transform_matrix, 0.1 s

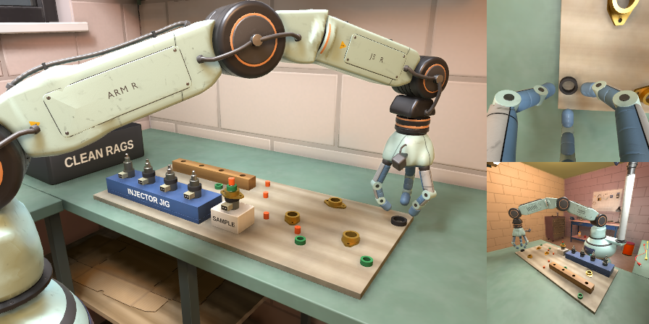R 642 -177 54, -1 0 -100, 16 99 0, 40, tips 0 -28 146, 24 14 146, -25 14 147. Base. Camera -40 -561 398, 57 76 -33, 79 -61 -2
matrix: -0.987 0.162 -0.008 0.642 0.162 0.987 0.004 -0.177 0.009 0.003 -1.000 0.054; gripper: 0.040; thumb: 0.000 -0.028 0.146; index: 0.024 0.014 0.146; middle: -0.025 0.014 0.147
base: 0.000 0.000 0.000

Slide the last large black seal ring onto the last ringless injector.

matrix: -0.987 0.162 -0.007 0.640 0.162 0.987 0.004 -0.176 0.007 0.002 -1.000 0.035; gripper: 0.039; thumb: 0.000 -0.027 0.146
